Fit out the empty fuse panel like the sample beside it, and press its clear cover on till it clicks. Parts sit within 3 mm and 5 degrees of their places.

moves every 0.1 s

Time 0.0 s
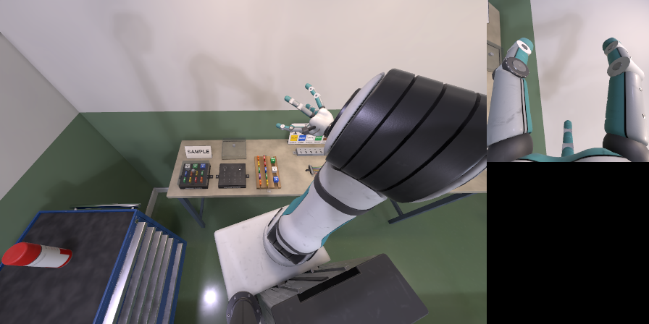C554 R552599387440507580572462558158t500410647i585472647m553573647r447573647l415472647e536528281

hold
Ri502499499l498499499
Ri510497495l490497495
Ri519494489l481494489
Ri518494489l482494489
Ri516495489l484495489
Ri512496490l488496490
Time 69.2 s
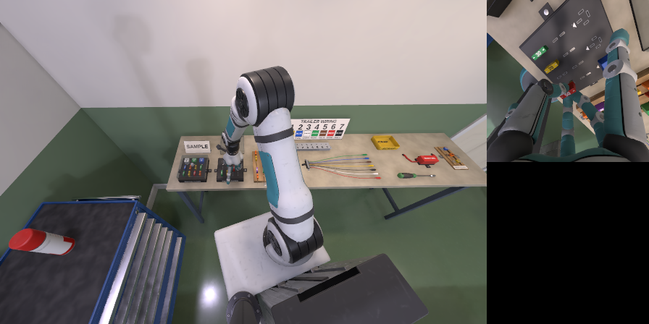C554 R487695383501600501600499500004t500490645i596468643m506508646r494508646l403469642e511548329

R491517493l503501502
R497513496
R500506498
R501501499
hold
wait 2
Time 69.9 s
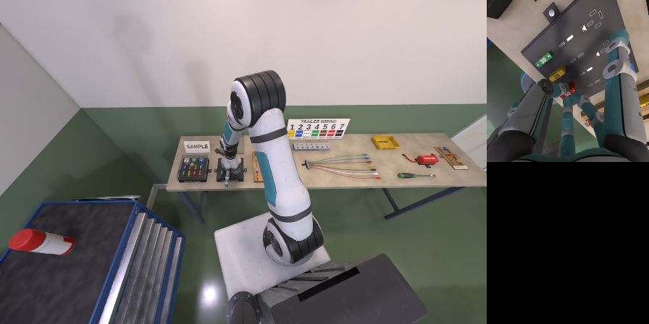C554 R485700381500600501600500500004t500490645i596468643m506508646r494508646l406470644e508551332

hold
hold
R502499500
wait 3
R502499499
R503500499
R503501499t500532473m482474475r517473474
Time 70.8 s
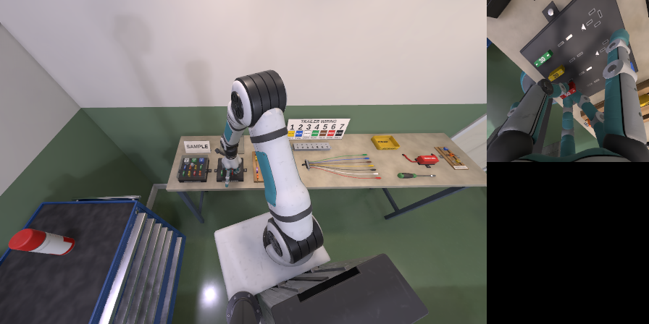C554 R486700381500600501600500500004t500490645i596468643m506508646r494508646l406470644e509551332

R502503499
R501504500
R501504500
R501505499
R501506499
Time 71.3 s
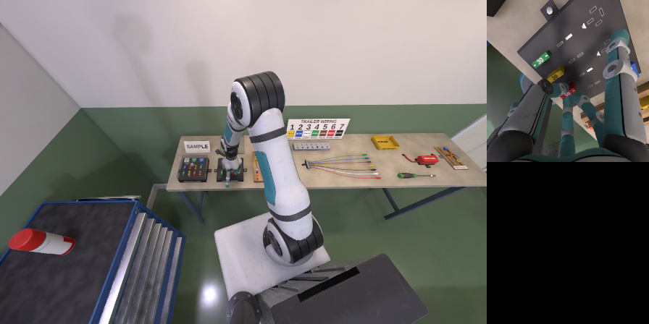C554 R486702382500600501600500500004t500490645i596468643m506508646r494508646l406470644e508552333

R501506499
R502506499
R502508499
R502509499
R502510499
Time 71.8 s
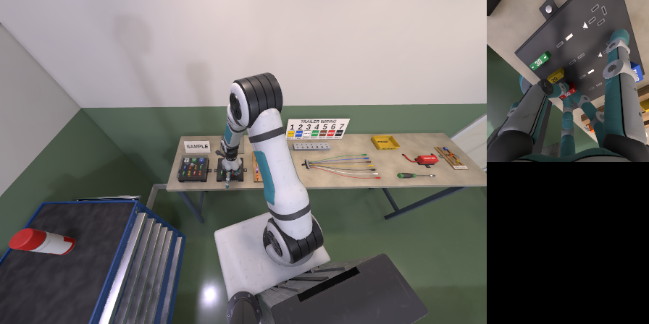C554 R486704382500600501600500500003t500490645i596468643m506508646r494508646l406470644e507554335

R502510499
R502510499t500532472m482475475r519474474
R502510499
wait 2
R502505499t500518488i502500499m490486489r510486489
R502501499t500500501i501500500m500499500r500499500
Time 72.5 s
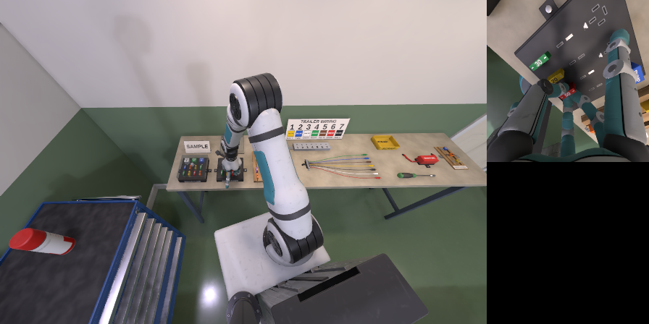C554 R485704382500600501600500500004t500489645i596469643m506508646r494508646l406470644e507554335

R502500499t500499500m500501500r500501500
R502499499
R502495499t500500498m500500499r500500499
R503489499t500500499m500501499r500501499l499500499
R507483499t500496499i503499498m503504499r497504499l497499498
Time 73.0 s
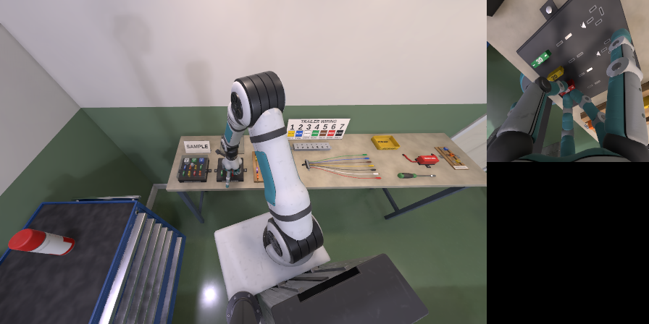C554 R486701381500600501600500500009t500486645i597468642m507510646r493510646l406470643e509552333

R512481498t500491500i509497493m505507500r495507500l490497493
R521486498t500492501i512496491l488496492
R529493496499501500500t500496501i512496491m503505501l488496491
R538498495499502500500i509497493r498503501l490496492
R544500495500502500500l493498494
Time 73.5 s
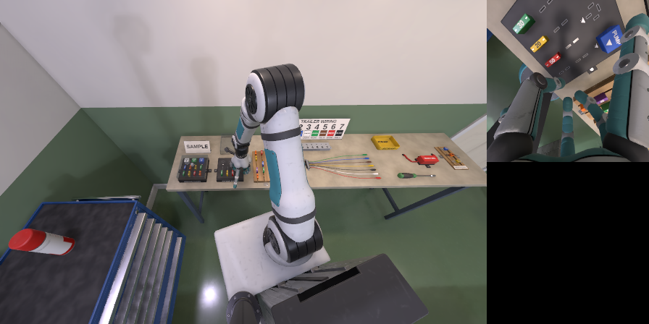C554 R501696380500600500600500499025t500479646i610464632m512517646r488516646l391464633e516547329

R547500495500502500500i503499497l495498495
R545501495500502500500
R538508495
R530515496500501499500i501500499l496499496
R521515498l496499496
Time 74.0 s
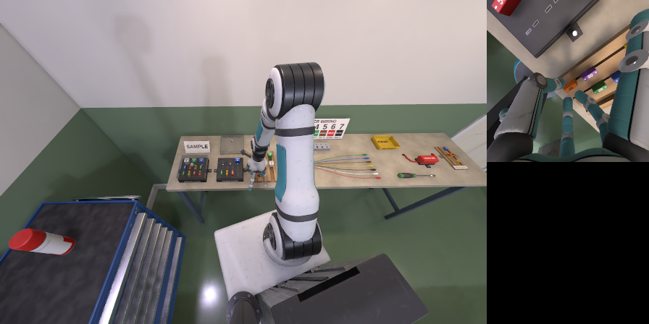C554 R521701377500600500600500496026t500479646i612463629m512517646r487517647l390464632e526546332

R513512498500501500500
R506506498
hold
hold
hold
hold
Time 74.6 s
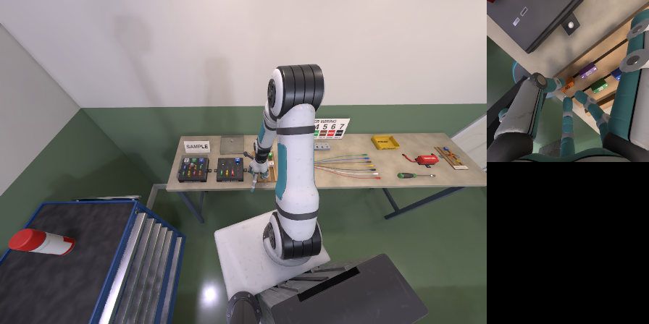C554 R523703377500600500600500495026t500479646i613463629m512517646r487517647l390464632e528548334

R500504500500497500500t500503501m499498501r502497500l497499497
R499508500500495499500t500504501m498497501r503496500
R499508500500496499500t500505500m497496500r503496500
R500506500t500506500m497495500r503495500
Rt500506500m497495500r503495500
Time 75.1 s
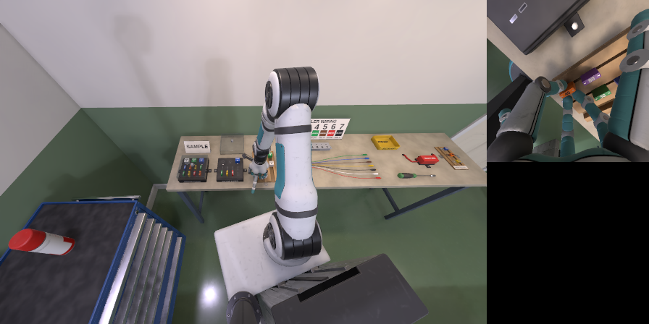C554 R522707377501600500600499500015t500485647i613463629m509513647r491513647l390464632e527551337

Rt500505500m497495500r504495500
Rt500506499m496495499r504495499
R500498499t500501499m496495499
R500493499t500509495i499500501m495494495r505494495
R499486499t500522484i495502504m488483486r512483486l500500499
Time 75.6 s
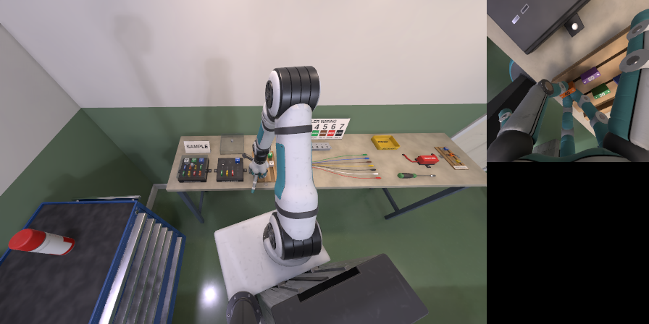C554 R522705377501600500600499500007t500488647i612464629m507509647r493509647l390464632e527550336

R493475500t500534472i494502505m482476476r518476476l503501502
R485467502t500535469i494502505m481474474r519474474l505502504
R473472503t500534470i494502505l505502504
R464482504t500533471i494502505m483474475r518474475l503501502
R457491506i494502504l501500501
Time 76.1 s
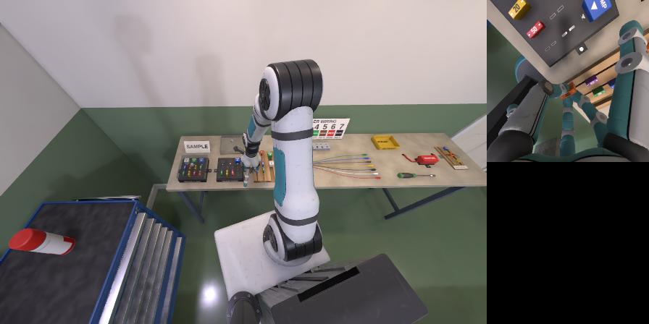C554 R509692379501600500600499500004t500490645i603467637m506508646r494508646l401468641e522543327

R456498506i494502504
R464508505i493502504
R474515503i493502504l499500499
R486517501i493502504
R494514500i494502503
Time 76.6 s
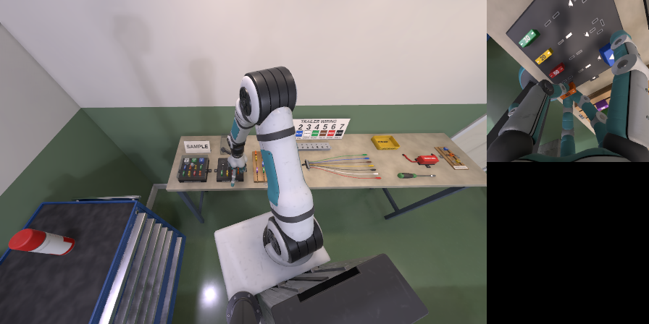C554 R494699381501600500600499500004t500490645i594470643m506508646r494508646l403469642e513549331

R499508500i494502503r517474475
hold
hold
hold
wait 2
R502500500500499501500
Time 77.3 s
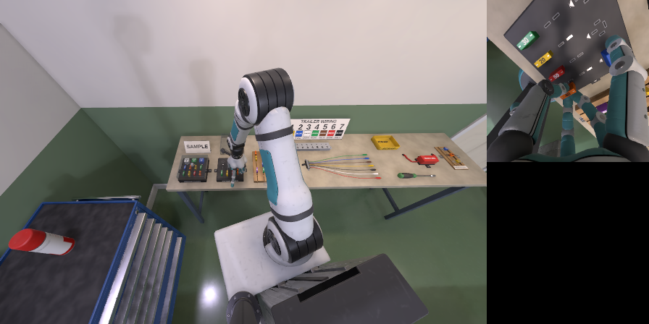C554 R493700382501600500600499500004t500490645i589471645m506508646r494508646l405469643e512550332

R502501500
R501503499
R501504499
R501505499
R501505500
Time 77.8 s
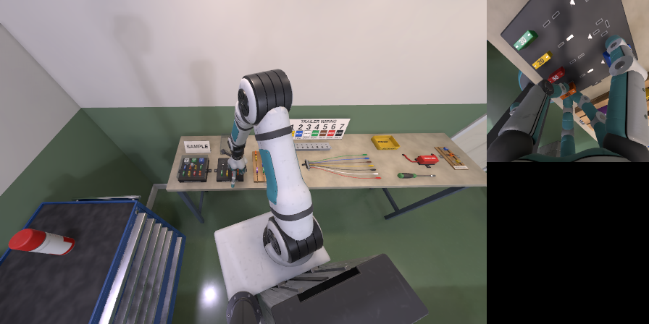C554 R493702382500600500600500501004t500490645i589471645m506508646r494508646l405469643e512551334

R501505499
R501505499
R501506499
R501508499
R501509499m484473475r516473475
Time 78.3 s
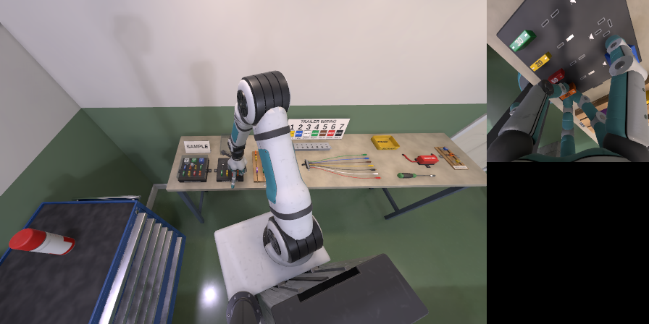C554 R493704382500600500600500501004t500490645i589471645m505508646r494508646l405469643e511553335

R501508499
R501509499m482475475r518474475
R501510499
hold
hold
R502505499t500518487m490486489r510486489l498499499
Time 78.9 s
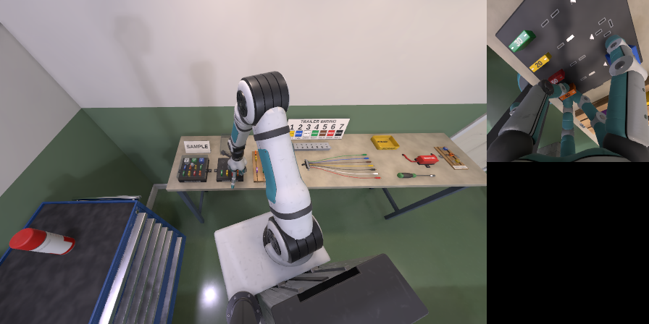C554 R493704382500600500600500501004t500491645i589471645m505508645r494508646l405469643e511553336

R502500499t500499500m500499500r500499500l499500500
R501500499m500501500r500501500
R501499499
R501494499t500500499m500500499r500500499
R502488500i502499499m500500499r499500499l498499499
